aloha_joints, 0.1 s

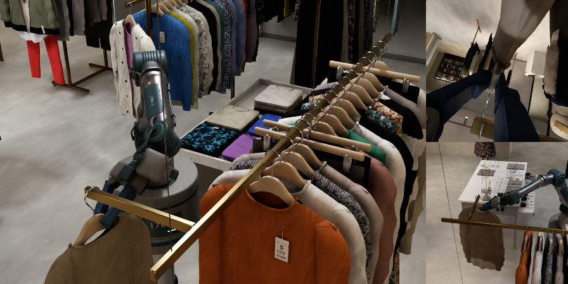R joints 5 26 78 -61 46 79, 750 -221 1464, 53 -68 -50, 79 62 -1, 12. Torso joints 365. Camera 1927 -251 2298, -85 22 -48, 25 97 -1
[0.087, 0.453, 1.354, -1.071, 0.809, 1.385, 0.14, 0.365]

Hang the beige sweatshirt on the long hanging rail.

[0.089, 0.450, 1.347, -1.062, 0.811, 1.371, 0.00, 0.365]
